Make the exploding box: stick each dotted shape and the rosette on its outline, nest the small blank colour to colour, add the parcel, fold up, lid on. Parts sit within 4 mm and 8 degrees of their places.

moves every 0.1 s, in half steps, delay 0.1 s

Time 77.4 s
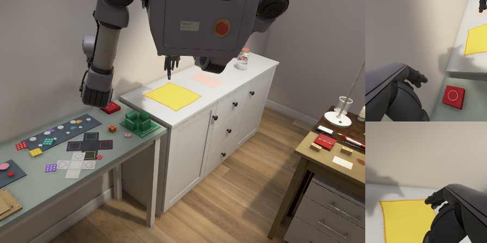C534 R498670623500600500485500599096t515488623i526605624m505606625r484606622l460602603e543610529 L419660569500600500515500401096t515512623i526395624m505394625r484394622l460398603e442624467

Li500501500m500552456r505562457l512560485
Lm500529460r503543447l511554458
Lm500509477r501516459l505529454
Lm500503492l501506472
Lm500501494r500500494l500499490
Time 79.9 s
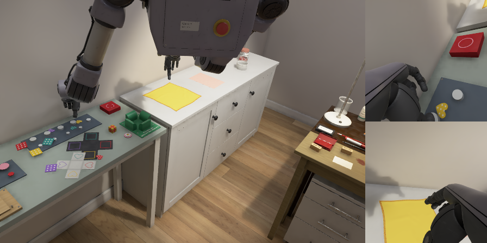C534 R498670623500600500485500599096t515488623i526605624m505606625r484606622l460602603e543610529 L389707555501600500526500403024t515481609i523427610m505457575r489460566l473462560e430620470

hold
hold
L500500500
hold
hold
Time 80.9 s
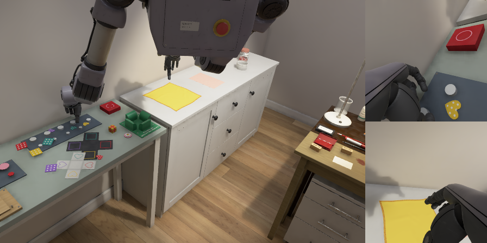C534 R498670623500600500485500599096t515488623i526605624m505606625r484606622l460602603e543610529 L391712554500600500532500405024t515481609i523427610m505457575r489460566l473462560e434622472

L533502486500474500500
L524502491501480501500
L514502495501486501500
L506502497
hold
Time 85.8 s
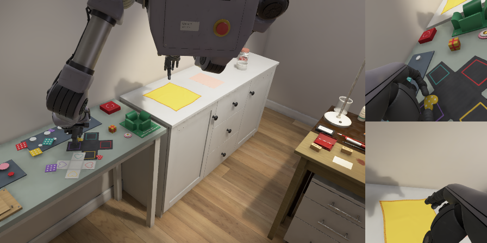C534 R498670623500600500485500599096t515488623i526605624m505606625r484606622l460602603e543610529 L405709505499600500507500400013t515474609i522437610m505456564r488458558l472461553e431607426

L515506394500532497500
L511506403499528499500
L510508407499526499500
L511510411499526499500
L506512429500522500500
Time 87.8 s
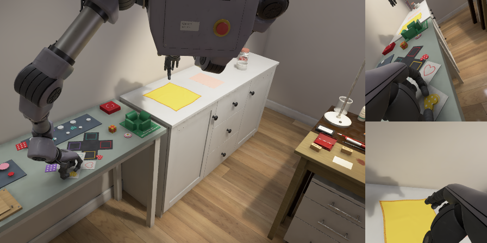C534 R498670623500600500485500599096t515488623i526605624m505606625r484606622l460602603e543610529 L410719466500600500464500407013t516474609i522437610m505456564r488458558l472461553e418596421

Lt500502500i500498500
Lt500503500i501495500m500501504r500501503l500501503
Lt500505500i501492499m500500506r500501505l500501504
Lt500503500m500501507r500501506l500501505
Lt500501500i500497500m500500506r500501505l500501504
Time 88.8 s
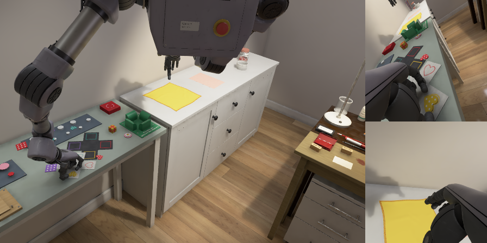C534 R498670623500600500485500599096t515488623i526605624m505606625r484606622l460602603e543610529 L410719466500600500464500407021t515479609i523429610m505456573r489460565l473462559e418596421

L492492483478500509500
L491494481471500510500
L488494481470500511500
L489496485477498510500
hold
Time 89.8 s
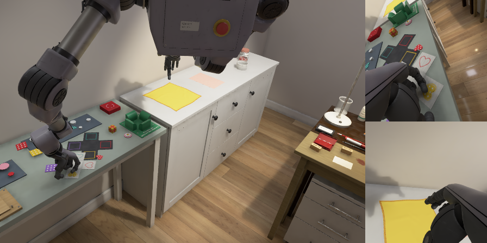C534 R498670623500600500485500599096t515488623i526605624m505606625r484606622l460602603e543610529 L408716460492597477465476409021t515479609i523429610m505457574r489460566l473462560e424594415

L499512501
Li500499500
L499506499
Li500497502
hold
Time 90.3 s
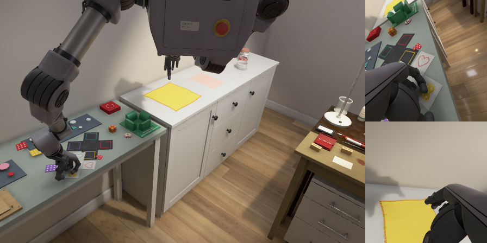C534 R498670623500600500485500599096t515488623i526605624m505606625r484606622l460602603e543610529 L408718461492597478465476409020t515479609i523431608m505457574r489460566l473462560e424596416

Li500496503
hold
Li500495504
L499500499
L500492500t500501500i500493504
L507484510501498501500t500502500i501492503
L517476525504496502500
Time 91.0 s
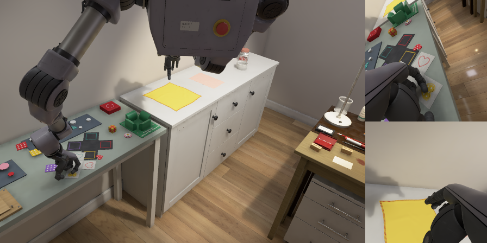C534 R498670623500600500485500599096t515488623i526605624m505606625r484606622l460602603e543610529 L408717460492597478465476409021t515479609i523428611m505457574r489460566l473462560e424595415

L536472548511490500500i500500499
L552474569516486499500i500503498
L567484588520482501500i500504498
L569496594520482501500
L568504589520482501500i500501499
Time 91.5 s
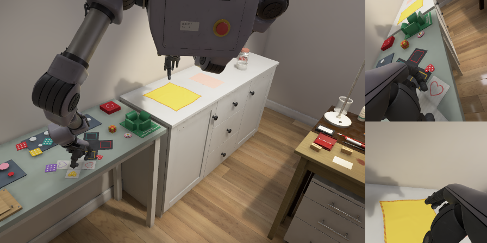C534 R498670623500600500485500599096t515488623i526605624m505606625r484606622l460602603e543610529 L418711474493599487474485405025t515481609i523426610m505457574r489460566l473462560e432596412

L560506583520484501500
L545510561515488502500
L529512538510492502500
L513508518
hold
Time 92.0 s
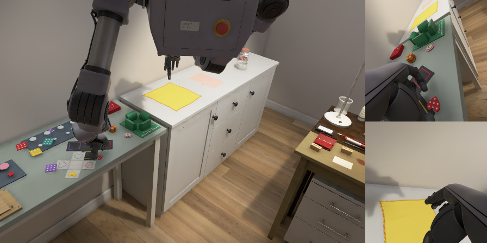C534 R498670623500600500485500599096t515488623i526605624m505606625r484606622l460602603e543610529 L432713493493600500487499401024t515480609i523427609m505457574r489460566l473462560e450607417

hold
hold
L499512501
L497524503
L498528504
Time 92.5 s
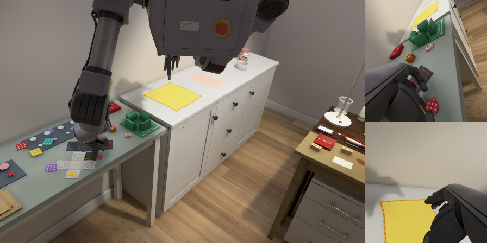C534 R498670623500600500485500599096t515488623i526605624m505606625r484606622l460602603e543610529 L432715494493600500487499401024t515480609i523427609m505457574r489460566l473462560e451607418

L500524500
L501518499
L499512499
hold
L499502499
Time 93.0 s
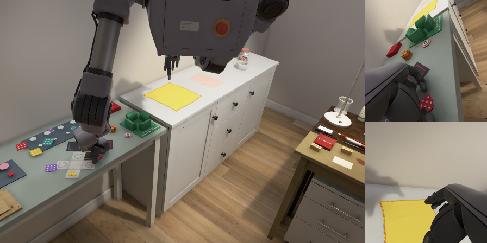C534 R498670623500600500485500599096t515488623i526605624m505606625r484606622l460602603e543610529 L432720494493600501487500401024t515480608i523427609m505457574r489460566l473462560e451610421

Lt500498500i500501501
Lt500495500i500504501
hold
Li500504501
Lt500498500i500504501
Li500505501
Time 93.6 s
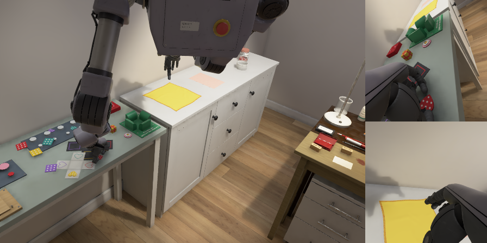C534 R498670623500600500485500599096t515488623i526605624m505606625r484606622l460602603e543610529 L431720494493600501487500401017t516476608i523431609m505457574r489460566l473462560e451610421

Lt500499500i500505500
Lt500498500i500505500
Lt500497500i500505500
Lt500497500i500502500
Lt500500499
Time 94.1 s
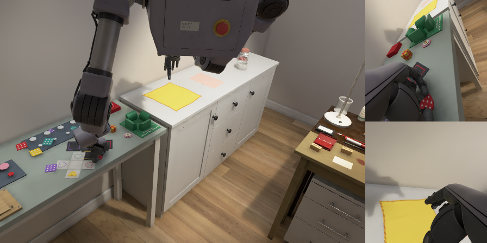C534 R498670623500600500485500599096t515488623i526605624m505606625r484606622l460602603e543610529 L431720494493600501487500401012t516474609i522437610m505457574r489460566l473462560e451610421

Lt501497498i500503498m500500497r500500497l500500498
hold
Lt501496499i500504499m500500497r500500497l500500497
Lt500496499m500500497r500500497
Lm500500497r500500497l500500498
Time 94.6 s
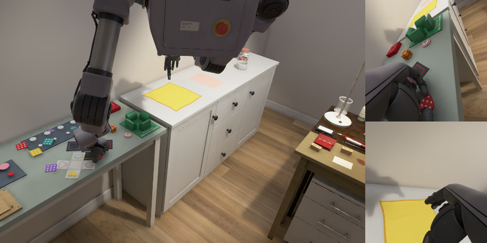C534 R498670623500600500485500599096t515488623i526605624m505606625r484606622l460602603e543610529 L431720494493600501487500401012t516473608i522437609m505456571r489460563l473462557e451610421

Lm500500497l500500498
Lm500500497r500500497l500500498
L501498499
L501492499m500500497r500499498l500499498
L500480500
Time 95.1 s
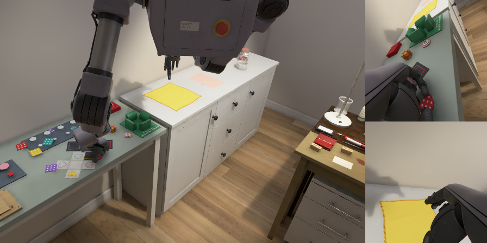C534 R498670623500600500485500599096t515488623i526605624m505606625r484606622l460602603e543610529 L432719494493600500487499401012t515473608i522437610m505456566r489460559l473462554e451610421

L500472500
L500478500i500504498m500499499r500498499l500499499
L500492500
hold
hold
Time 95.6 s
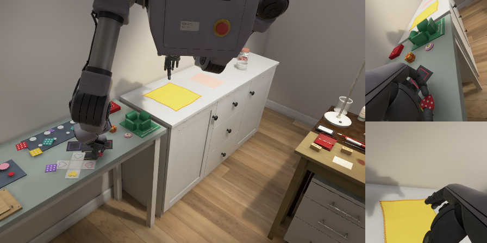C534 R498670623500600500485500599096t515488623i526605624m505606625r484606622l460602603e543610529 L432715494493600500487499401012t515473608i522437610m505456564r488458557l472461552e451608418

L503496497497494497500
L507492496493488490500
L516492491485476481500
L520492487479464474500
L523492484472454472500
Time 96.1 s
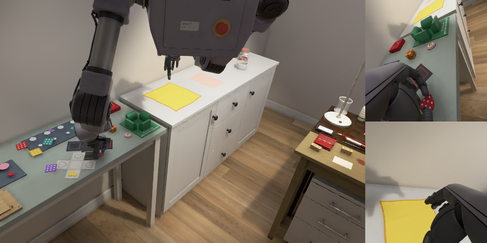C534 R498670623500600500485500599096t515488623i526605624m505606625r484606622l460602603e543610529 L434714492502600493498493400012t515473608i522437610m505455564r488457557l472461552e452608418

L522492483469446472500
L518494484467442476500
L512494484467438479500
L508496485468436486500
L506496486468434491500
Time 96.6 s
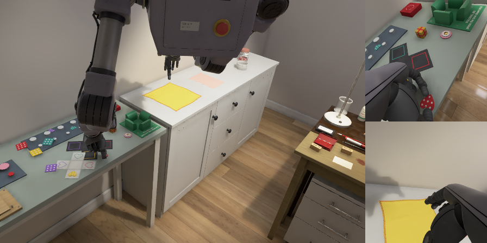C534 R498670623500600500485500599096t515488623i526605624m505606625r484606622l460602603e543610529 L439712487529592476536466413012t515473608i522437610m505455564r488457557l472461552e455608418

L502496487469430496500
L495494488472430502500
L491496487474428507500
L489500488475428512500
L484500488478426517500
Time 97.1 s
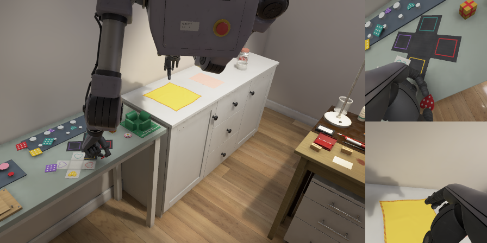C534 R498670623500600500485500599096t515488623i526605624m505606625r484606622l460602603e543610529 L439710484547585479578448466012t515473608i522437610m505455564r488457557l472461552e459610421

L481500491479426522500
L476502492483426529500
L472504493486426535500t502497499i500505497
L469506490490426539500
L469506490492428542500
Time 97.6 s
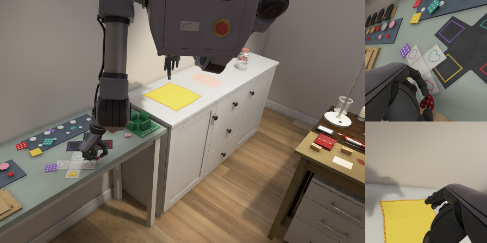C534 R498670623500600500485500599096t515488623i526605624m505606625r484606622l460602603e543610529 L433711482535593494590468530012t515473608i522437609m505455564r488457557l472461552e464614426

L471506492495434545500
L473506492498442542500
L479508495501458534500
L486508497502472523500
L493506498500486511500
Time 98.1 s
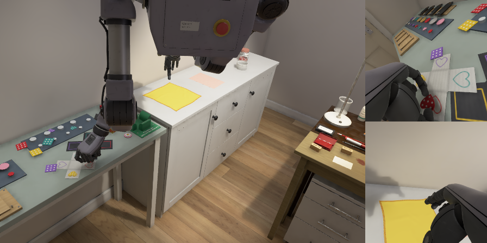C534 R498670623500600500485500599096t515488623i526605624m505606625r484606622l460602603e543610529 L425713480503600502570496571012t516474609i522437609m505455564r488457557l472461552e467618435

L497502500
hold
hold
L503512497499498501500
L506522495499496501500
L504524496
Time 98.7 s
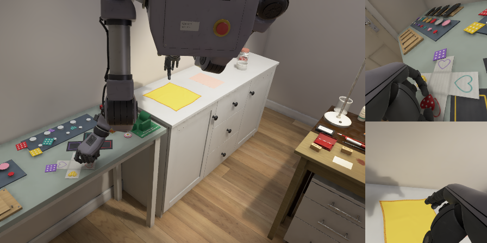C534 R498670623500600500485500599096t515488623i526605624m505606625r484606622l460602603e543610529 L424714480500600502567499574012t516474609i522437609m505455564r488457557l472461552e468619437

L501520499
L499516501
L500510500i500503498
Lt500499500i500501500
Lt500501500i500499500
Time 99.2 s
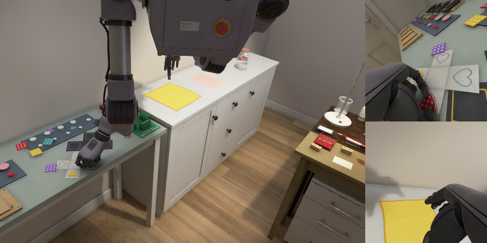C534 R498670623500600500485500599096t515488623i526605624m505606625r484606622l460602603e543610529 L425719479499600501566499575012t516474608i522437609m505455564r488457557l472461552e467620440

L500500500
Lt500502500i500499500
Li500498500
Lt500504500i500496500
Lt500506500i501493500m500501503r500501503l500501502
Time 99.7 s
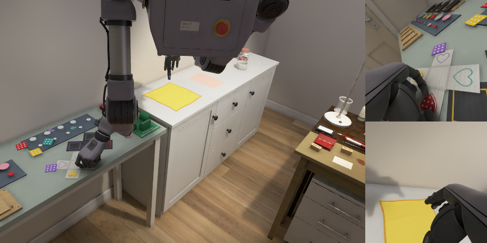C534 R498670623500600500485500599096t515488623i526605624m505606625r484606622l460602603e543610529 L425719479499600501566499575015t516475609i522436609m505455564r488457557l472461552e467620440

Lt500506500m500500506r500501505l500501504
Lm500501507r500502507l500501505
Lm500500506l500501505
L500494500m500500504r500501504
L501488501m500500503
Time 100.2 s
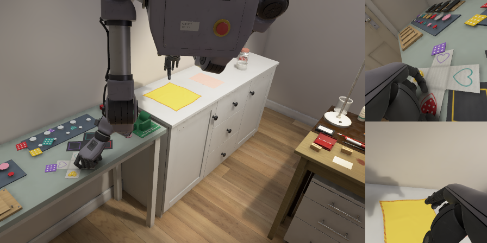C534 R498670623500600500485500599096t515488623i526605624m505606625r484606622l460602603e543610529 L425719479499600501566499575024t516482609i523429609m505456571r489459564l473462557e467620440

L508486506509500492500t500499500
L516490512519500482500t500498500
L519494515525500477500t500497500
L519496515526500479500t500497500
L512498510518500487500
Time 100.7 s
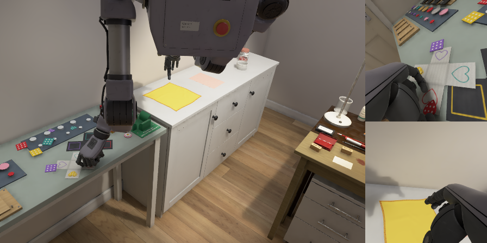C534 R498670623500600500485500599096t515488623i526605624m505606625r484606622l460602603e543610529 L428717482509599512565485574023t516480609i523429609m505457574r489460566l473462559e467618434

hold
hold
hold
hold
hold
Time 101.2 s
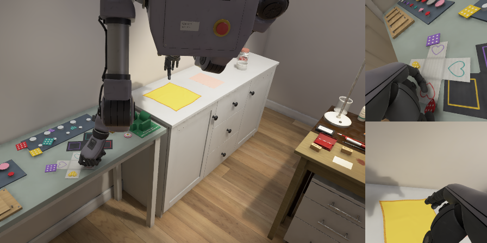C534 R498670623500600500485500599096t515488623i526605624m505606625r484606622l460602603e543610529 L430716483515597520564475573021t516479609i523429609m505456574r489460566l473462559e466616431

L499506499490500507500
L499512499480500513500
L499514499474500519500
L496510496474500521500
L495508494478500520500
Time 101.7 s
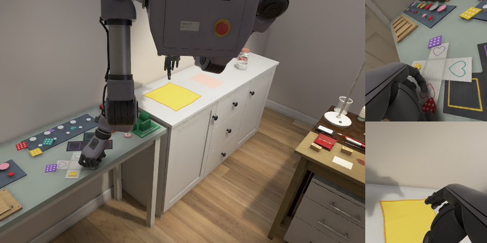C534 R498670623500600500485500599096t515488623i526605624m505606625r484606622l460602603e543610529 L430718483509599511565486574021t516479609i523429609m505456574r489460566l473462559e468619437

L496506496482500516500
L496504498488500511500
L500502500493500507500t500502500i500497500
L501502501t499503500
Lt500504500
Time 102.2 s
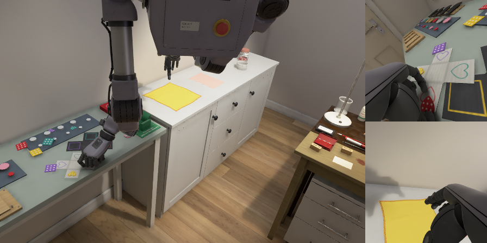C534 R498670623500600500485500599096t515488623i526605624m505606625r484606622l460602603e543610529 L428719481495600495566507575021t516478608i523429609m505456574r489460566l473462559e470622445

hold
Lt500504500
L501500501t500504501
L503500503
L503498503506500495500
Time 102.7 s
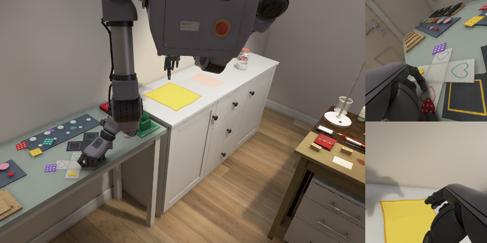C534 R498670623500600500485500599096t515488623i526605624m505606625r484606622l460602603e543610529 L428719481495600495566508575026t516482608i523426609m505456574r489460566l473462559e471622445

L501496501512500489500
Lt499500500
L499496499t500498500
hold
hold
